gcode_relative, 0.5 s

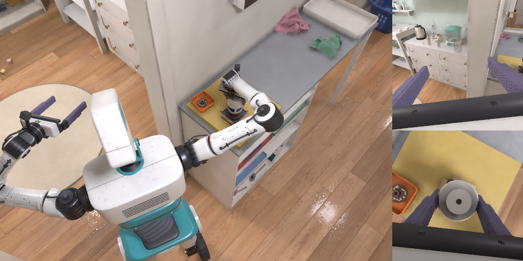R 329 -578 157, 22 -27 -93, -78 -63 0, 75. L 373 133 477, 70 -65 -29, -66 -75 9, 128. Base. Camera -515 -32 1413, 51 -20 -84, -41 -91 -4

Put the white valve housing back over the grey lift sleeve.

T1 G91 G1 X-0.7 Y0.6 Z-18.3 A0.0 B0.0 C0.0 S65.2
